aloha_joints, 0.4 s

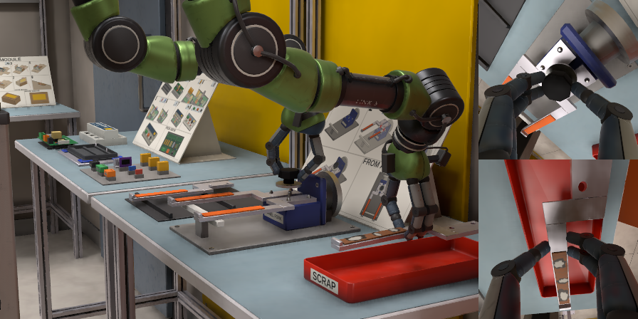R joints 6 18 65 38 -84 82, 574 -210 79, 3 -4 -100, -6 -100 4, 20, tips 0 -19 144, 12 18 146, -12 18 146. L joints -9 16 75 19 -73 132, 568 134 121, -14 19 -97, 57 -78 -24, 35, tips 0 26 144, 12 -26 146, -12 -26 146. Torso joints 845. Base. Camera -311 -1164 439, 50 85 -18, 86 -51 -1
[-0.154, 0.276, 1.316, 0.332, -1.272, 2.311, 0.28, 0.000, 0.026, 0.144, 0.012, -0.026, 0.146, -0.012, -0.026, 0.146, 0.105, 0.306, 1.128, 0.665, -1.464, 1.431, 0.16, 0.000, -0.019, 0.144, 0.012, 0.018, 0.146, -0.012, 0.018, 0.146, 0.845, 0.000, 0.000, 0.000]

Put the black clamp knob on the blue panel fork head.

[-0.149, 0.273, 1.308, 0.347, -1.252, 2.288, 0.16, 0.000, 0.000, 0.134, 0.012, -0.003, 0.139, -0.012, -0.004, 0.139, 0.104, 0.305, 1.131, 0.664, -1.466, 1.433, 0.04, 0.000, -0.006, 0.140, 0.012, 0.007, 0.142, -0.012, 0.007, 0.142, 0.845, 0.000, 0.000, 0.000]
